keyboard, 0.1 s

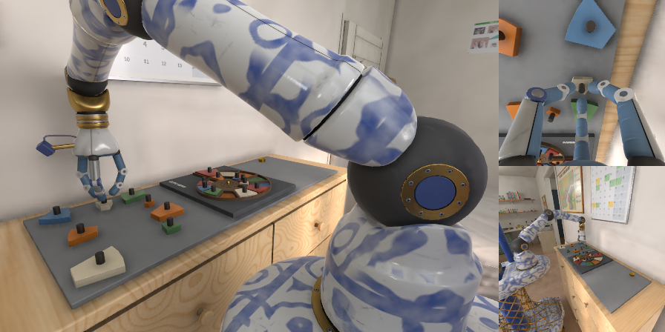R -335 219 546, 0 100 0, -33 0 95, 23, tips 0 -20 146, 17 10 147, -17 10 147. Base. Camera 266, 0 27 96, 100 -2 0

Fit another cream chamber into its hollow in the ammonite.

> f2 w1 x8 thumb 0 2 0 index -2 -2 0 middle 2 -1 0
